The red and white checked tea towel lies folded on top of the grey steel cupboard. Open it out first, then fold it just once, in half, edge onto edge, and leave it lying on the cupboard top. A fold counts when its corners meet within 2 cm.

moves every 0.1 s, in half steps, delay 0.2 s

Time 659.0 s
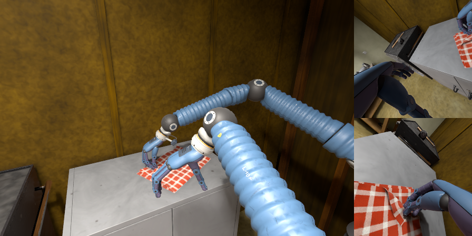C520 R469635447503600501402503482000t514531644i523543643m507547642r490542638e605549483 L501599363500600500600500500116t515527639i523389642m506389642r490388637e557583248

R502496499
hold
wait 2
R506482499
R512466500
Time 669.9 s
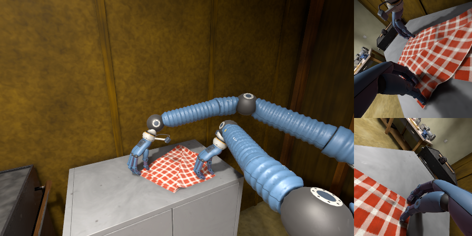C520 R457636442501600501423501436036t515516644i523567642m506567642r490568638e592566479 L533637432505600502597495525037t515485644i523434642m506433642r490432637e563577312

hold
R502496499
R502496499t500501500i500498500m500499500r500498500 Lt500498500i500501500m500502500r500502500
Rt500505500i500494500m500495500r500494500 Lt500495500i500505500m500505500r500505500
Lm500505500r500505500
Rt500505500i500494500m500495500r500494500 Lt500495500i500505500m500505500r500505500
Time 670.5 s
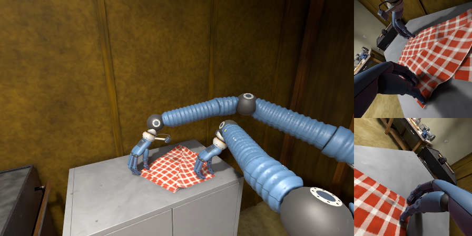C520 R457636442501600501423501436033t515517644i523564642m506565642r490565638e593566479 L533637432505600502597495525033t514483644i523435642m506435642r490435637e563577312

Rt500505500i500494500m500495500r500494500 Lt500495500i500505500m500505500r500505500
Rt500505500i500494500m500495500r500494500 Lt500495500i500505500m500505500r500505500
Rt500505500i500494500m500495500r500494500 Lt500495500i500505500m500505500r500505500
Rt500505500i500494500m500495500r500494500 Lt500495500i500505500m500505500r500505500
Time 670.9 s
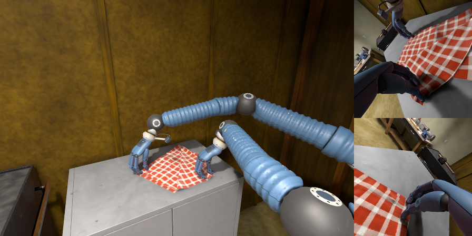C520 R457636442500600501423501436021t515522644i523557643m506559642r490558638e593566479 L533637432505600502597495525022t514478644i523441642m506441642r490441637e563577312

Rt500505500i500494500m500495500r500494500 Lt501495500i500505500m500505500r500505500
Rt500505499i500494499m500495500r500494500 Lt501495500i500505500m500505500r500505500
Rt500505499i500494499m500495500r500494500 Lt500495500i500505500m500505500r500505500
Rt500505500i500494500m500495500r500494500 Lt500495500i500505500m500506500r500505500
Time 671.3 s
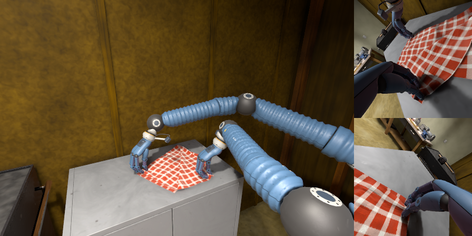C520 R457636442500600501423501436008t515527644i523549642m506552642r490549638e593566479 L533637432505600502597495525010t515473644i523448642m506449642r490448638e563577312

Rt499505499i500495500m500495500r500494499 Lt500495500i500505500m500506500r500505500
Ri499495499m500495500 Lt500495500i500506500m500506500r500505500
Rt499500500m500495500r500498500 Li499506500r500505500
Rt500501500i499497499m500497500 Lt501496500i499503499m500502499
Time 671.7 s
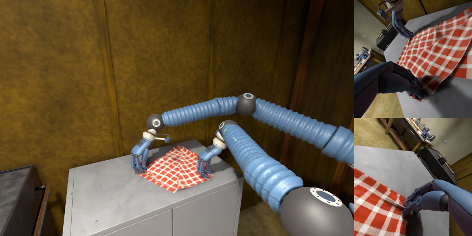C520 R457636442500600501423501436000t515531644i524545643m506547642r490543637e593566479 L533637432505600502597495525003t514471644i524453643m506454643r490454638e563577312

Rt501507500i498495498m500499499 Lt501490500i498505497m500504498
Rt501513499i498493497m499498498 Lt501484499i498507496m499505497
Rt501517499i497491496m499497498 Lt501483499
hold
Rm500496498
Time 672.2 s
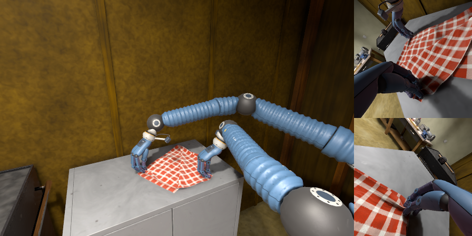C520 R457636442500600501423501436000t514531644i524544643m506546642r490542638e593566479 L533637432505600502597495525001t514471644i524455643m506455643r490458638e563577312

R503496496502498499500
L501498497501500497500
R501496497502500499500
hold
R503496498501500497500
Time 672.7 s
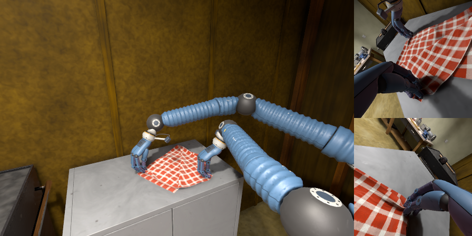C520 R457636442501600501424502435000t514532644i523544643m506546642r490542638e592566479 L533637432506600502597494525001t514471644i524455643m505455643r490458638e563578312

L502498499501500497500
hold
R501496497 L503498496500500500500
hold
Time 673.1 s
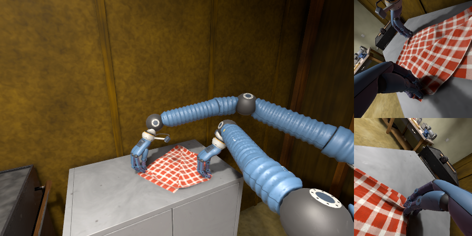C520 R457636442503600502424503435000t514532644i523544643m506546642r490542638e592565478 L533637432508600502597492525001t514471644i524455643m505455643r490458638e563578312

hold
L502498499
R503492498 L502492499
R503480498 L503480498
R507466501 L503462496
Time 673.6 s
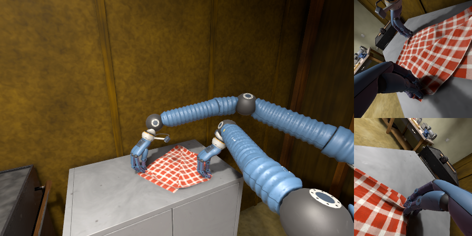C520 R457636442503600502424503435000t514532644i523544643m506546642r490542638e592565478 L533637432507600502597493525001t514471644i524455643m505455643r490458638e563578312

R512450505 L504446495e507478508
R520446514501502502500 L508440493500502504500e509468504
R526446522499504503500 L511446491498506508500
R525452525497506504500 L511454491499508510500
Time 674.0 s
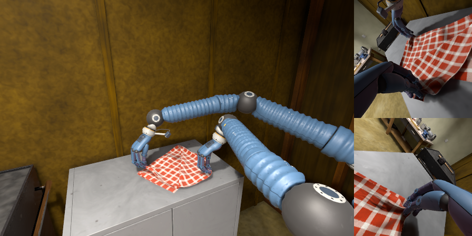C520 R458629443502600502424503436000t514532644i523544643m506546642r490542638e593563479 L534629432507600502597493525001t514471644i524455643m505455643r490458638e564575312

R522468522497504502500 L511470491498508508500
R512482514498502501500 L507482492498506505500
R506490506
R503494498
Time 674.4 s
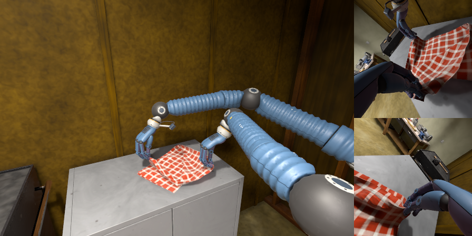C520 R463622448500600500422500438000t514532644i523544643m506546642r490542638e599560484 L535622430500600500598499520001t514471644i524455643m505455643r490458638e565568310

hold
hold
hold
hold
